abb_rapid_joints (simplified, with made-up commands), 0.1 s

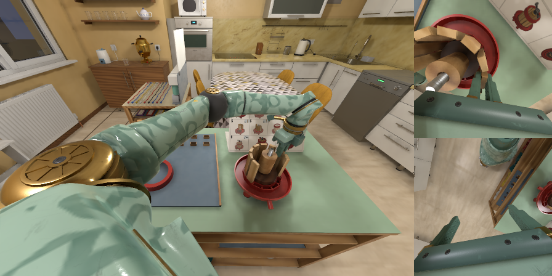R joints 132 59 -94 115 -112 133 -169, 390 -271 378, 0 0 -100, 0 100 0, 110. L joints 95 22 -92 61 -124 104 85, 614 173 156, 1 1 -100, 98 -21 1, 11. Torso joints 309. Base. Head 50 40. Camera 132 65 564, 49 59 -64, 76 -64 0
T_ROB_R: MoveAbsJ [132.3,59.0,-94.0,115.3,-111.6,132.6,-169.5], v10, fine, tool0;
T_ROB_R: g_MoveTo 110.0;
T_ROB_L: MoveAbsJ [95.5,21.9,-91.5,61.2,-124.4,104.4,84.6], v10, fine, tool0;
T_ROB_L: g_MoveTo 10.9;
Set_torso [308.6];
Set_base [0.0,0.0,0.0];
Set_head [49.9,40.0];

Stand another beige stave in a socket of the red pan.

T_ROB_R: MoveAbsJ [132.3,58.9,-94.0,115.2,-111.6,132.6,-169.5], v10, fine, tool0;
T_ROB_L: MoveAbsJ [95.4,21.8,-91.5,61.0,-124.4,104.3,84.5], v20, fine, tool0;
T_ROB_L: g_MoveTo 29.9;
Set_base [-0.1,0.0,0.0];
